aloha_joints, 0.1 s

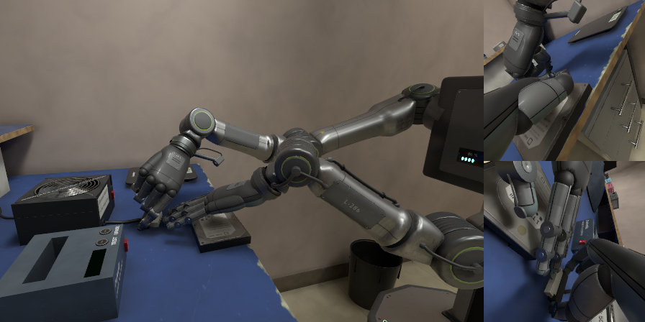R joints 66 17 45 46 -68 -84, 946 -196 768, 56 -12 -82, 22 98 0, 32, tips 19 21 148, 20 90 149, 7 52 76, -11 49 69, -25 48 62. L joints 57 -13 70 9 -78 -8, 786 -121 731, 10 -12 -99, -81 57 -15, 53, tips 65 -109 81, 41 -173 112, 7 -187 116, -27 -175 112, -58 -146 99. Torso joints 483. Camera 920 376 1049, -31 -91 -27, -95 32 2
[0.994, -0.232, 1.215, 0.154, -1.358, -0.144, 0.47, 0.065, -0.109, 0.081, 0.041, -0.173, 0.112, 0.007, -0.187, 0.116, -0.027, -0.175, 0.112, -0.058, -0.146, 0.099, 1.154, 0.304, 0.781, 0.794, -1.194, -1.460, 0.28, 0.019, 0.021, 0.148, 0.020, 0.090, 0.149, 0.007, 0.052, 0.076, -0.011, 0.049, 0.069, -0.025, 0.048, 0.062, 0.483]

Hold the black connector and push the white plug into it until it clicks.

[1.001, -0.240, 1.160, 0.148, -1.303, -0.145, 0.47, 0.065, -0.109, 0.081, 0.041, -0.174, 0.111, 0.007, -0.187, 0.116, -0.027, -0.176, 0.112, -0.059, -0.147, 0.098, 1.162, 0.285, 0.771, 0.724, -1.152, -1.377, 0.15, 0.022, 0.059, 0.137, 0.023, 0.052, 0.138, 0.007, 0.053, 0.075, -0.012, 0.049, 0.067, -0.025, 0.049, 0.061, 0.483]
